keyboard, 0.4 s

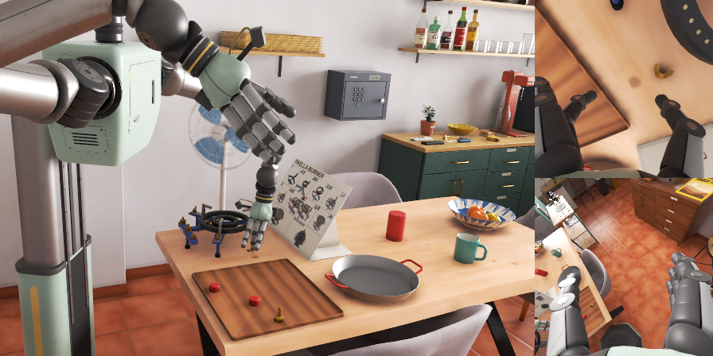R 32 148 760, 80 60 1, -13 19 -97, 126, tips 0 -75 145, 23 74 147, 0 74 147, -23 74 147. L 7 721 1588, -10 99 -11, 23 13 97, 87, tips 0 57 145, 23 -101 131, 0 -48 146, -23 -102 129. Base. Camera 789, 2 29 96, 100 -6 0

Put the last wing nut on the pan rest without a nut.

L> a7 w20 i1 e3 l4 x29 thumb 0 -10 0 middle 0 13 0
